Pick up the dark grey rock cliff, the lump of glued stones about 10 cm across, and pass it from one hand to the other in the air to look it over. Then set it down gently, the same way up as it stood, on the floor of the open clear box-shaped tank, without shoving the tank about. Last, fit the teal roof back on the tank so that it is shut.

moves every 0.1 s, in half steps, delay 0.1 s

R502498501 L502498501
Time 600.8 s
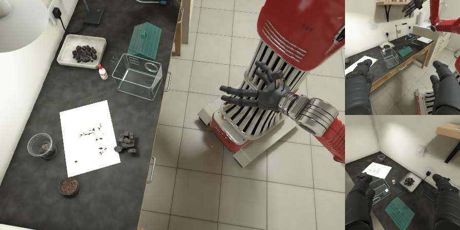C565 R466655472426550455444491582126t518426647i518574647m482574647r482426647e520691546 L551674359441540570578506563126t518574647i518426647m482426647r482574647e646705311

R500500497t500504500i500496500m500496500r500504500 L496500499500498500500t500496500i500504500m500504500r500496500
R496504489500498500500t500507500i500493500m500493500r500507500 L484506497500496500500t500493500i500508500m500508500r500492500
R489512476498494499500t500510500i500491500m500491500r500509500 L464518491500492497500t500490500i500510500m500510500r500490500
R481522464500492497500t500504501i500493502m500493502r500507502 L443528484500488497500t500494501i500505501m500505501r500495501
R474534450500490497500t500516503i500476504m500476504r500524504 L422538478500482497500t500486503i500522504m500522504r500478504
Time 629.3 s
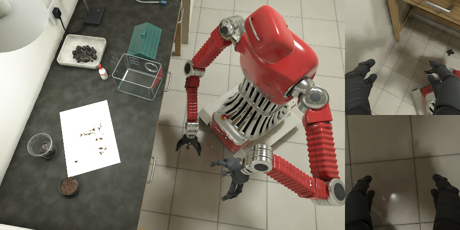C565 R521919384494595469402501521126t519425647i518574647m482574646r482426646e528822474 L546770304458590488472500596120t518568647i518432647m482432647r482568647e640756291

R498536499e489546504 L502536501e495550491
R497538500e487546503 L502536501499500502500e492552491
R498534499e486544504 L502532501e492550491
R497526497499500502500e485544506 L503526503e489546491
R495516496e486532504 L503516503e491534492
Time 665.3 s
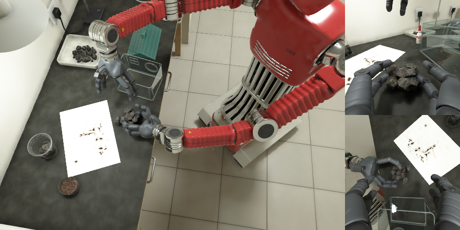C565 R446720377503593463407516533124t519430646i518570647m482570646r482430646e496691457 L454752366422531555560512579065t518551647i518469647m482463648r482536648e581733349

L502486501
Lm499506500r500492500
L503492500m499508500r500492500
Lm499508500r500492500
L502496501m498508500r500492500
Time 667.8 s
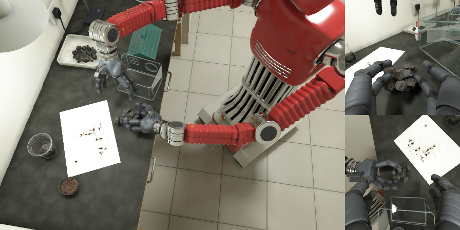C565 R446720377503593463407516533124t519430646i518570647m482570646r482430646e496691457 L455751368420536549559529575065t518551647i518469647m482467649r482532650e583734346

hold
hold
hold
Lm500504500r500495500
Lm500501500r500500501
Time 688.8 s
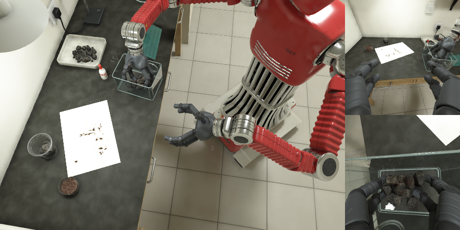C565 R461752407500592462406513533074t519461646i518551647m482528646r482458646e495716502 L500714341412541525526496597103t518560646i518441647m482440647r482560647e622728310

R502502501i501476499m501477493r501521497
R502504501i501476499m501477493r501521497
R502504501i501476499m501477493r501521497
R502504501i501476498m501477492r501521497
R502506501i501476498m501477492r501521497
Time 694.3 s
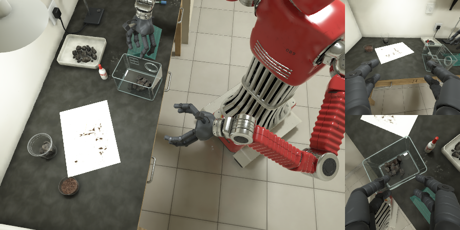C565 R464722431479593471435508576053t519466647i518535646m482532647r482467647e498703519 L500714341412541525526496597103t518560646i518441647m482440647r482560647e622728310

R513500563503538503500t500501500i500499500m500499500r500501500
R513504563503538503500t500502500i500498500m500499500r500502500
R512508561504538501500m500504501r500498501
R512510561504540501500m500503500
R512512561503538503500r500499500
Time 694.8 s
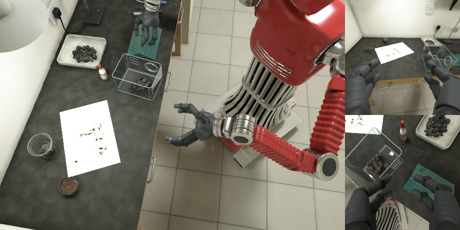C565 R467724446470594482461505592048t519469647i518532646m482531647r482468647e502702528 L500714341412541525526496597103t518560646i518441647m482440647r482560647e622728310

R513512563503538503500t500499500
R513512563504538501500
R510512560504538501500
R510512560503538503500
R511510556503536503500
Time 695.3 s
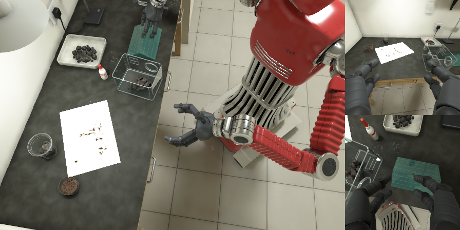C565 R469727462464593496495502600048t519468647i518532646m482532646r482468647e508700538 L500714341412541525526496597103t518560646i518441647m482440647r482560647e622728310

R511508547504530501500
R506504531503520500500
R503502518502512501500
R502500510
R502498504
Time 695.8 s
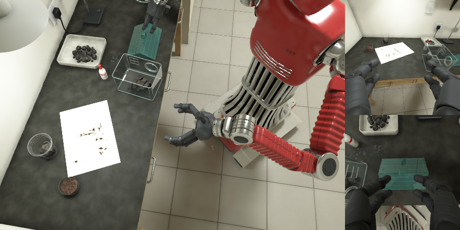C565 R471730471463593505515500599048t519468647i518532646m482532646r482468647e513699543 L500714341412541525526496597103t518560646i518441647m482440647r482560647e622728310

hold
hold
R499506502
R496518502
R489534501
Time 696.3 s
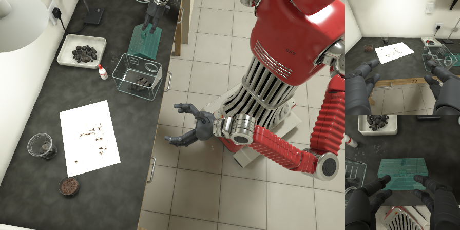C565 R470732471463593505515500599048t519468647i518532646m482532646r482468647e513699544 L500714341412541525526496597103t518560646i518441647m482440647r482560647e622728310

R486546501
R486552501
R489548501
R494540501
R499532502
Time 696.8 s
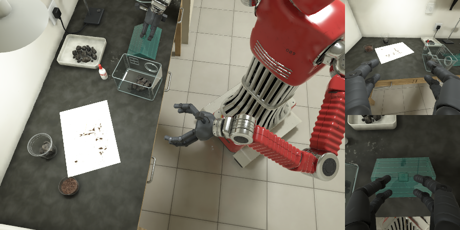C565 R467743471463593505515500599048t519468647i518532646m482532646r482468647e514700545 L500714341412541525526496597103t518560646i518441647m482440647r482560647e622728310

R500520500
R500510500
hold
hold
hold
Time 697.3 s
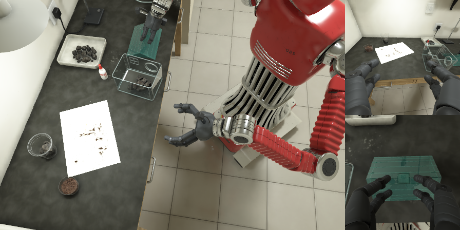C565 R467748471463593505515500599048t519468647i518532646m482532646r482468647e515701545 L500714341412541525526496597103t518560646i518441647m482440647r482560647e622728310

Rt500504500i500497500m500497500r500503500
Rt500507500i500494500m500493500r500507500
Rt500510500i500491500m500490500r500510500
R502498501t500511500i500489500m500489500r500511500
Rt500511500i500489500m500489500r500511500
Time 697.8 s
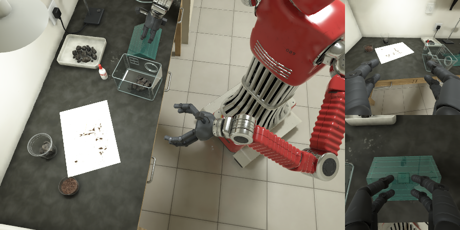C565 R467748471463593505515500599029t519478647i518523646m482523646r482477647e515701545 L500714341412541525526496597103t518560646i518441647m482440647r482560647e622728310

Rt500505500i500490500m500490500r500507500
Rt500500499i500503500m500495500r500505500
Rt500503499i500498499m500499500r500501500
Rt500512496i500486495m500489495r500512495
Rt500520492i500473489m500478489r500523489
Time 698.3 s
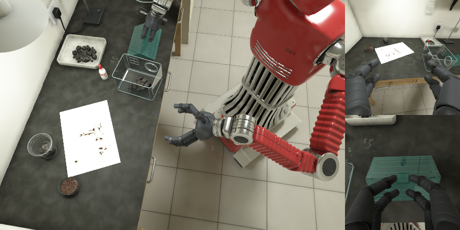C565 R467748471463593505515500599023t519482647i518521647m482515646r482485646e515701545 L500714341412541525526496597103t518560646i518441647m482440647r482560647e622728310

Rt500524488i500466483m500473484r500528484
Rt500523489m500481489r500520489
R502496501t500523489i500466483m500481489
hold
hold
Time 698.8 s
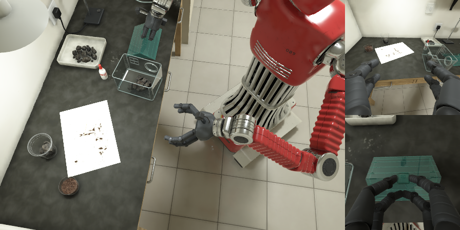C565 R467748471463593505515500599020t519484646i518520646m482505642r482495642e515701545 L500714341412541525526496597103t518560646i518441647m482440647r482560647e622728310

hold
R502488501
R502476501
R502452501
R502430501
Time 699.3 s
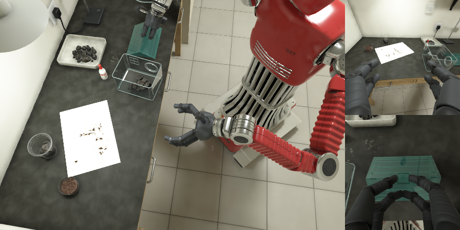C565 R467743471463593505515500599020t519484646i518520646m482505642r482495642e514701545 L500714341412541525526496597103t518560646i518441647m482440647r482560647e622728310

R502408501
R500394500e481488479
R499392494500498500500e476484473
R500402490500492500500
R501430477501482498500
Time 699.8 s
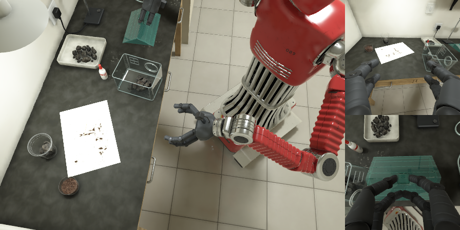C565 R467719470463593504512501599020t519484646i518520646m482505642r482495642e510697540 L500714341412541525526496597103t518560646i518441647m482440647r482560647e622728310

R498452465500472500500
R497472453500466500500
R496480451500464500500
R496486451500462500500
R497490453499460502500
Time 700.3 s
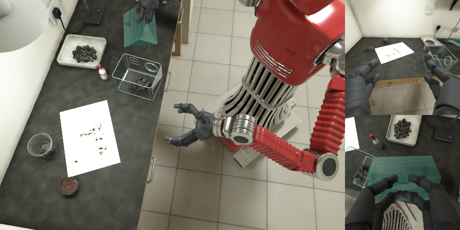C565 R466711460464593495487500599020t519484646i518520646m482505642r482495642e505697532 L500714341412541525526496597103t518560646i518441647m482440647r482560647e622728310

R497494453499460502500
R497496456499460502500
R497498456499460502500
R497498456499460502500
R497496456500460500500
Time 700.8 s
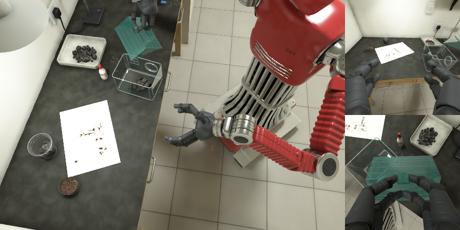C565 R465711447467593482452501588020t519484646i518520646m482505642r482495642e501698527 L500714341412541525526496597103t518560646i518441647m482440647r482560647e622728310

R497496456500460500500
R495496455499460502500
R497498456499462502500
R498498455499460502500
R495498455500460500500
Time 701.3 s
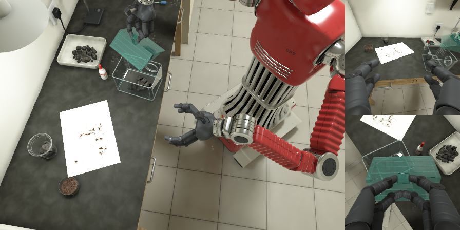C565 R463711434477593471422500563020t519484646i518520646m482505642r482495642e497700518 L500714341412541525526496597103t518560646i518441647m482440647r482560647e622728310

R495500452500462500500
R497504446497464500500
R496508442497470500500
R494512444500474500500
R497510456500482500500
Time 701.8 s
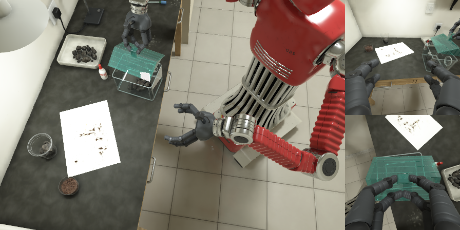C565 R462713420487593465407501537020t519484646i518520646m482505642r482495642e494701506 L500714341412541525526496597103t518560646i518441647m482440647r482560647e622728310

R500506472499490502500
R502500488499496502500
hold
hold
hold
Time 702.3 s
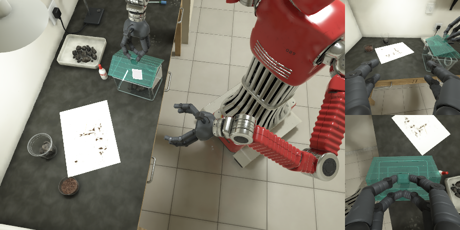C565 R462715416488593464405501532020t519484646i518520646m482505642r482495642e493702503 L500714341412541525526496597103t518560646i518441647m482440647r482560647e622728310

hold
hold
R500500503
R500506503
R500512503
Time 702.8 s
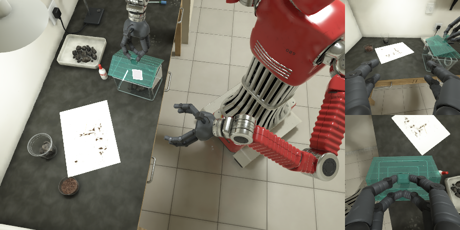C565 R462715416488593464405501533020t519484646i518520646m482505642r482495642e493702504 L500714341412541525526496597103t518560646i518441647m482440647r482560647e622728310

R502514501500498500500
R502514501
R502510501
R502506501
R502504501
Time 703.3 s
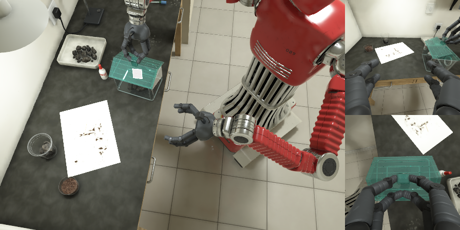C565 R462719416488592464405501532020t519484646i518520646m482505642r482495642e493704505 L500714341412541525526496597103t518560646i518441647m482440647r482560647e622728310

R500504503
hold
R502504501
hold
hold
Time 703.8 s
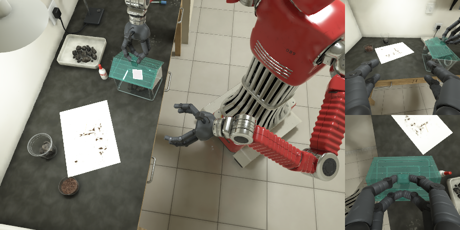C565 R462719416488592463405501532020t519484646i518520646m482505642r482495642e494704505 L500714341412541525526496597103t518560646i518441647m482440647r482560647e622728310

R499504502
R499506502
hold
R500508503
hold
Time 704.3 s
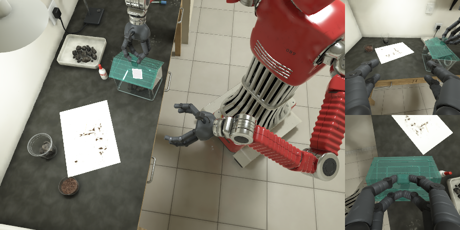C565 R462719416488592463405501532019t519484646i518519646m482505642r482495642e494704505 L500714341412541525526496597103t518560646i518441647m482440647r482560647e622728310

hold
R499504502t500512495i500482493m500490495r500510495
R500500503500500500500t499500500i500499500m500499500r500501500
Rt500499500i500501500m500501500r500499500
R502500501
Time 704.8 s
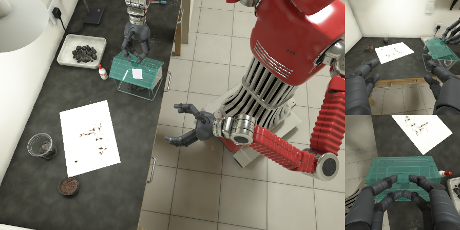C565 R462719416488592462405500532023t519482647i518521646m482507643r482493643e494704506 L500714341412541525526496597103t518560646i518441647m482440647r482560647e622728310

R502498501
R502494501t500500499i500501500m500501500r500499500
R502482501t500496500i500504500m500505501r500495501
R503468503t500491500i500509500m500514503r500486503
R511450506t500488500i500511500m500518503r500481503
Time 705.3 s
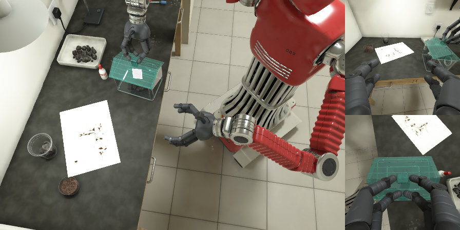C565 R462717416488592463405501532029t519479646i518524646m482510643r482490643e494704505 L500714341412541525526496597103t518560646i518441647m482440647r482560647e622728310

R521434512t500489500i500512500m500519503r500481502
R538424523t500490500i500511500m500517501r500483501
R552418532t500490500i500511500m500515501r500485501e505456522
R553424533t500491500i500510500m500513500r500487500e509448530
R550432530i500506500r500492500e510452532
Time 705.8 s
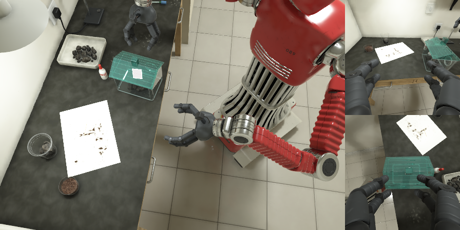C565 R470700421488592463405500532064t519461647i518541647m482536647r482463647e494696506 L500714341412541525526496597103t518560646i518441647m482440647r482560647e622728310

R538454523i500502500e508466519
R524472515i500499500m500502500r500498500e506478512
R512484507
R505494504498500499500
Ri500499500
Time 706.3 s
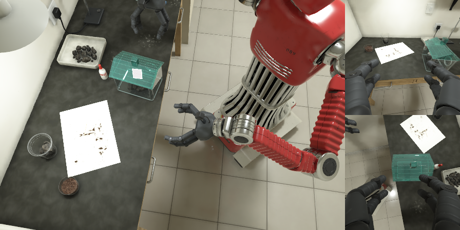C565 R477692425488592463405501532070t519457647i518544647m482542646r482458646e495688511 L500714341412541525526496597103t518560646i518441647m482440647r482560647e623728310

R500498500
hold
hold
hold
hold
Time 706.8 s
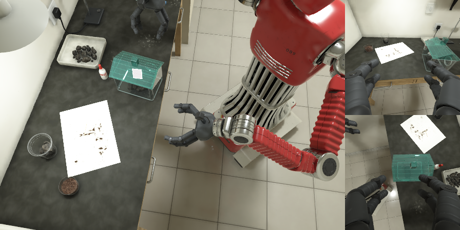C565 R477692425488592462405501532070t519457647i518543647m482543646r482457646e495688511 L500714341412541525526496597103t518560646i518441647m482440647r482560647e623728310

hold
hold
hold
hold
hold
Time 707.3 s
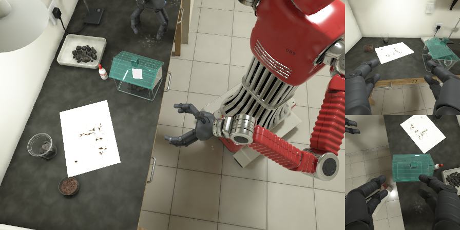C565 R477692425488592462405501532070t519457647i518543647m482543646r482457646e495688511 L500714341412541525526496597103t518560646i518441647m482440647r482560647e623728310

hold
hold
hold
hold
hold
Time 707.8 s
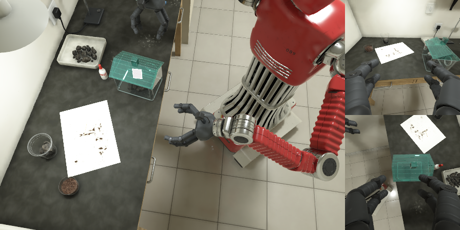C565 R477692425488592462405501532070t519457647i518543647m482543646r482457646e495688511 L500714341412541525526496597103t518560646i518441647m482440647r482560647e623728310

done
